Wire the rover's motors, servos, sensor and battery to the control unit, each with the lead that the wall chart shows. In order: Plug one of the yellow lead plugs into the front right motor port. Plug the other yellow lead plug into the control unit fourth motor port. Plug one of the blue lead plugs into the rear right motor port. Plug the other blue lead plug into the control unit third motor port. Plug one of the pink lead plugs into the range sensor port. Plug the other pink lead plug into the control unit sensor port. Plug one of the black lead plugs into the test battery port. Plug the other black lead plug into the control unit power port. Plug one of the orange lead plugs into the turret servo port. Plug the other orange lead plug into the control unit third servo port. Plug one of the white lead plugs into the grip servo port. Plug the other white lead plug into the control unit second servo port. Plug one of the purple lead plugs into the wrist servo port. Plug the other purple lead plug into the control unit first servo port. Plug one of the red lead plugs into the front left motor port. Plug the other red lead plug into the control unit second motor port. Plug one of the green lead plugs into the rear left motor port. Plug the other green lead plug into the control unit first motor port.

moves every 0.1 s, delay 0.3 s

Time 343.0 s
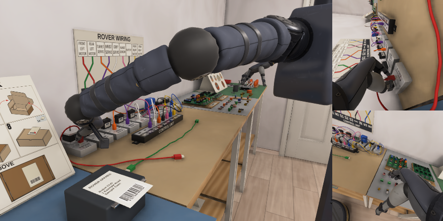C515 R622543561481594472417500555096t515488623i521606624m504606625r487607622l472604602e725492529 L430572423437568537453505412004t515466624i516440626m507456565r490458558l479459552e511503355

Re500503500 L500492501e502500498
L501492500499500501500e502499497
L501493501499500501500i500506498m500500501e501499498
L500495501499500500500e501500499
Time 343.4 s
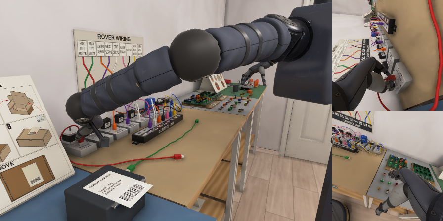C515 R622543561481594472417500555096t515488623i521606624m504606625r487607622l472604602e725492529 L430570423436568536453502412004t516467624i516440626m507456565r490458557l479459552e512504354

hold
hold
hold
hold
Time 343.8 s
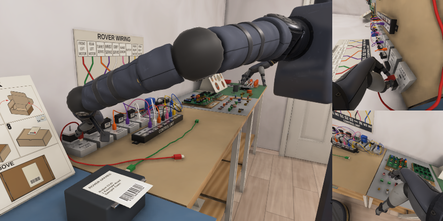C515 R622543561481594472417500555096t515488623i521606624m504606625r487607622l472604602e725493529 L430568424435568535453501412004t516467625i516440625m507456565r490458557l479459552e513504354

L499504501500500502500
L498508501500500504500
L499508501e500507501
L500506500e500507501
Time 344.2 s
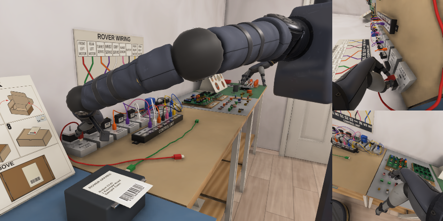C515 R622543561481594472417500555096t515488623i521606624m504606625r487607622l472604602e725493529 L430568424435568535453501412004t516467625i516440625m507456565r490458557l479459552e513504354

L500504500501500500500e498501502
L500504499e496494503
L500503499501500499500e496493503
L501502499501500499500e498496501
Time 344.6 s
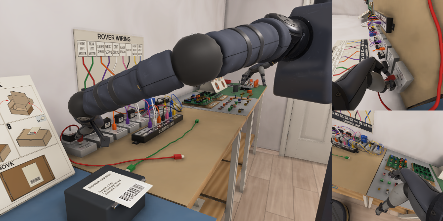C515 R622543561481594472417500555096t515488623i521606624m504606625r487607622l472604602e725493529 L430571424433565535453500412004t516467625i516440625m507456565r490458557l479459552e513506354

L500501499501500499500
L500501499t500493498i501508498
Lt500491497i501509497m500499499
Lt500494498i501506498
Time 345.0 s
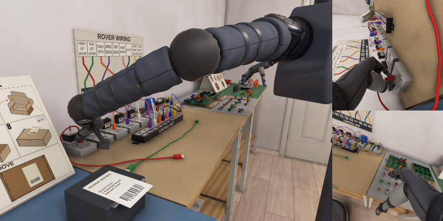C515 R623543561481594472417500555096t515488623i521606624m504606625r487607622l472604602e725493529 L430572424434565536453501412004t516467625i516440625m507456565r490458557l479459552e511504355

Lt500493498i501508498
Lt501495498i501507498
Lt501493498i501508498m500501501
Lt501488496i502513495
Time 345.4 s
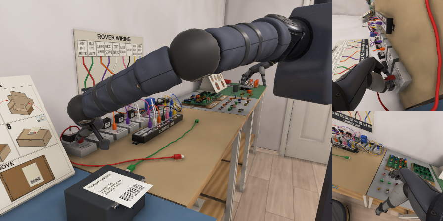C515 R622543561481594472417500555096t515488623i521606624m504606625r487607622l472604602e725493529 L430572424434565537453502412004t515466624i515440625m507455564r490458557l479459552e511504355

Lt502484495i503516494m500500499
Li503516494r500499499l500500499
hold
Lt501481493i503519493m500500499
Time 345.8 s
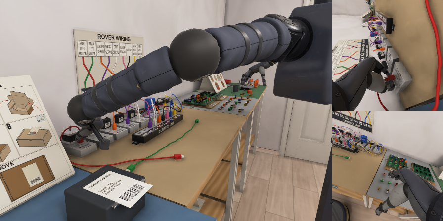C515 R622543561481594472417500555096t515488623i521606624m504606625r487607622l472604602e725493529 L430572424434565537453502412003t516466624i516440625m507456565r490458557l479459552e511504355

Lt501484495i502516495
hold
Lt502483494i503518493
Lt502480492i504522490
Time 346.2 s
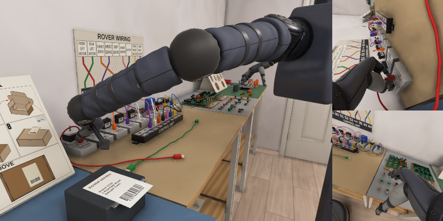C515 R622543561481594472417500555096t515488623i521606624m504606625r487607622l472604602e725493529 L430572424434565537453502412003t516466624i516440625m507455563r490457556l478459551e511504355

Lt502481493i504520492r500500499
Lt501485495i503516494
Lt501483494i503517493
Lt502479492i503521491
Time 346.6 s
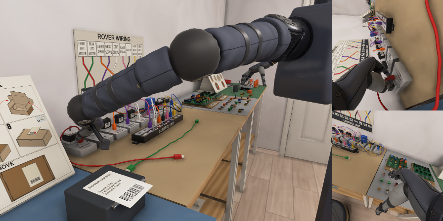C515 R622543561481594472417500555096t515488623i521606624m504606625r487607622l472604602e725493529 L430572424434565537453502412003t516466624i516441625m507455563r490457556l478459551e511504355

Lt501486496i502514495m500499499l500499500
Lt501488496
Lt502487496
L499498500t502490497i500511497
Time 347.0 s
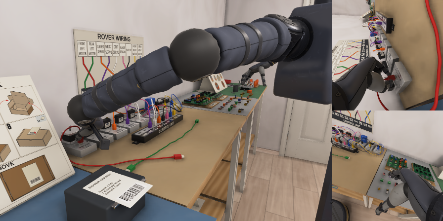C515 R623543561481594472417500555096t515488623i521606624m504606625r487607622l472604602e725493529 L430572424434565537453502412003t516465624i520440626m507455563r490457556l478459551e511504355

L498496501499500500500t502491497i500509497
L498494502t501493498i501507498e502501499
L499493502499500501500m500501501
Lt500493498i501507498r500500501l501501500
